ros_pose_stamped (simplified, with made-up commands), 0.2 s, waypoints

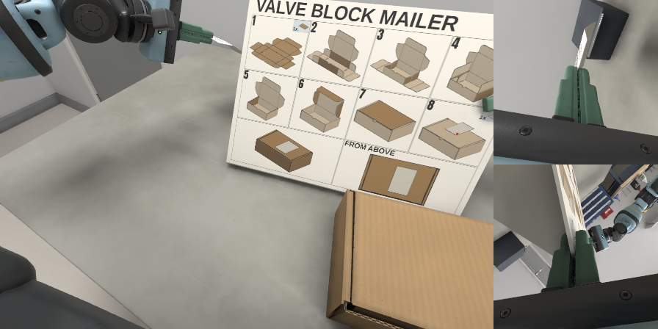R 618 -214 177, -21 90 -37, -87 0 49, 3. L 675 273 196, 79 -48 -38, -33 19 -92, 0. Base. Head 19 47. Camera 213 26 371, 65 22 -73, 33 -95 0
right_pose: {position: {x: 0.6178, y: -0.2139, z: 0.1774}, orientation: {x: -0.482, y: 0.673, z: 0.520, w: 0.212}}
right_gripper: {position: 0.0028}
left_pose: {position: {x: 0.6751, y: 0.2732, z: 0.1958}, orientation: {x: -0.410, y: 0.723, z: -0.484, w: 0.274}}
left_gripper: {position: 0.0000}
base: {forward: 0.0000, left: 0.0000, turn_left: 0.000}
head: {pan: 0.331, tilt: 0.820}

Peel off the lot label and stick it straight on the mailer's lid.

right_pose: {position: {x: 0.6185, y: -0.2143, z: 0.1775}, orientation: {x: -0.479, y: 0.669, z: 0.525, w: 0.216}}
right_gripper: {position: 0.0002}
left_pose: {position: {x: 0.6219, y: 0.2971, z: 0.2124}, orientation: {x: -0.417, y: 0.719, z: -0.482, w: 0.277}}
base: {forward: 0.0002, left: -0.0001, turn_left: 0.000}
head: {pan: 0.329, tilt: 0.820}
